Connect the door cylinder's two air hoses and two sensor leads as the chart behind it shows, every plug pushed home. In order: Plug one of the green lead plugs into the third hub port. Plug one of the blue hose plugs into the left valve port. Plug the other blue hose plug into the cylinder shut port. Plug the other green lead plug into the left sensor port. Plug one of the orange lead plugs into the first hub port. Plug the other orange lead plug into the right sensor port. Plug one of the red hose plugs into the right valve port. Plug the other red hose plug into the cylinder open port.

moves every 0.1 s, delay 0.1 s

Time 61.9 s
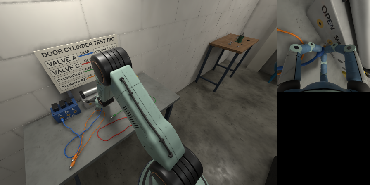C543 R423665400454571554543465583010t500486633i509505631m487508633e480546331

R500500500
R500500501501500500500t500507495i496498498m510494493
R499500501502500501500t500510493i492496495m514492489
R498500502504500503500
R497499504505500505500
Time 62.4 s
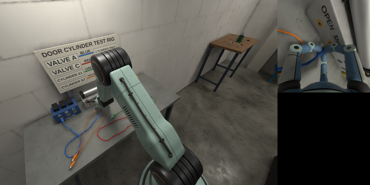C543 R423665400454570555543464583010t500486633i509505631m487508633e480546331

R497499505506500505500
R496499505506500505500t500511492i492495495m516491487
R496499505505500504500t500513490i491495494m518490485
R496499505504500503500t500514490i490494494m519489484
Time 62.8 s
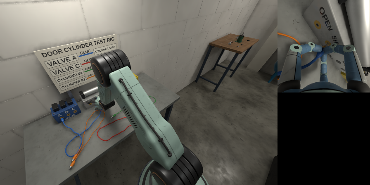C543 R422664401449562560546460580009t500486633i507504629m487508633e479548332

Rt500514489i490495494
Ri491495495
hold
hold
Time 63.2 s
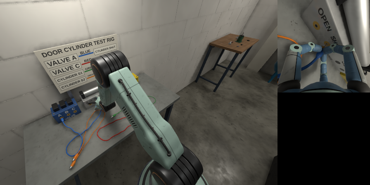C543 R422664402448559562547459578008t500486633i506503629m486507633e478549333

hold
R500500500500500500500i492496496m520489483
hold
hold
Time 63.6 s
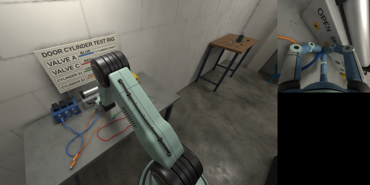C543 R422664402448559562547459578008t500486633i506503629m487507633e478549332

hold
Rt500512490i494497497m516490486
Rt500505497i497499499m507496496
Rt500499500i501500500m499500500
Rt500497500i503501500m497502500
Rt500495500i504503500m496503500
hold
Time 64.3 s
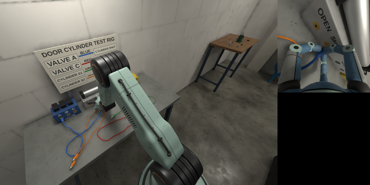C543 R422664402448559562547459578011t500484633i506503629m485508633e478549332

Ri504502501m499501500
Rt500500499i505503502
Ri505503502m501499499
R502500498503500502500i504503502
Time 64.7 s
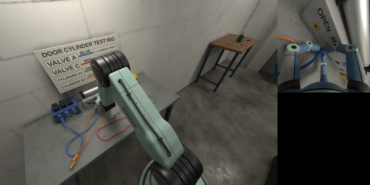C543 R422664402448559562547459578019t500481633i511506630m483510633e478549332

R504501495507500505500i503502502
R507503491510501509500
R510503488512502511500
R510503489511502509500
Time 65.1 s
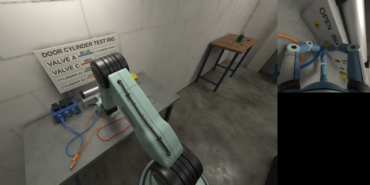C543 R423664400444549567550456574021t500481632i515509632m484509633e477552334

R507502492509501507500
R504501495
hold
R500500500
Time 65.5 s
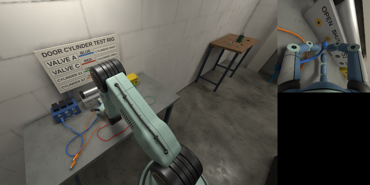C543 R427665396441535573556453568021t500481632i516509632m484509633e474558336

Rt500505500i496498500m504498500
hold
Rt500505500i496498500m504498500
Rt500504500i496498500m504497500
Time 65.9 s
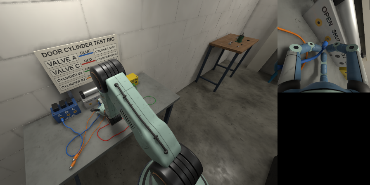C543 R426665396441535573556453568014t500485632i513508632m487508633e474558336

Rt500504500i496498500m504497500
Rt500504500i496497500m504497500
Rt500504500i496497500m505498500
Rt500504500i496497500m505497499
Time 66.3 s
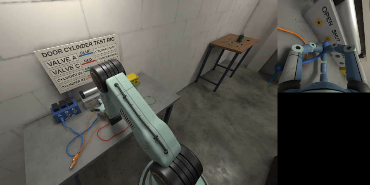C543 R427665396441535573556453568006t500489633i509505632m490506633e474558336

Rt500499500i496498500m501499499
Ri496498500
Ri495497500
hold
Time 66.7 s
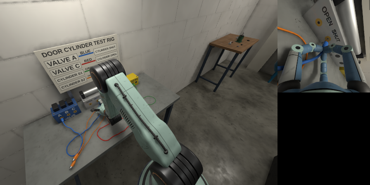C543 R427665396441535573556453568004t500488633i505502633m490505634e474558336

Rt500503498i497499498m504498497
Rt500508495i492496492m511494492
Rt500513491i486493486m517491486
Rt500514490i484492484m519490484
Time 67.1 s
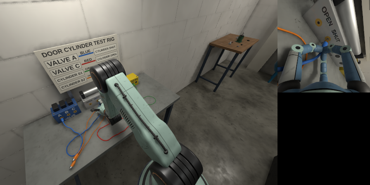C543 R426665396441535573556453568001t500489632i503501632m491505633e474558336

hold
R499500501
R498499503
R496499505
R495500507
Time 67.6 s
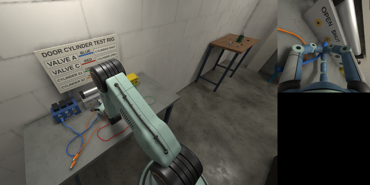C543 R426665397441535573556453568000t500490632i503501632m491505632e474558336

R494500509
R492500510
R490500512
R489500514i484492486
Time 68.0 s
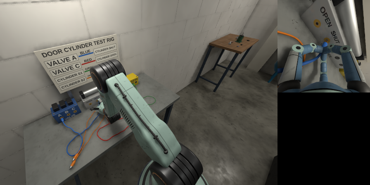C543 R424665399441535573556453568000t500490631i503501631m491505632e474558337

R490501512
R493500509m518490486
R492500510t500513492
hold
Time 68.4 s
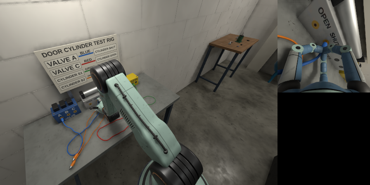C543 R423665401441535573556453568000t500490631i503500631m491504632e473559337

R492501509501500501500
hold
hold
R493501508
R494501507t500508495i490496491m513493490
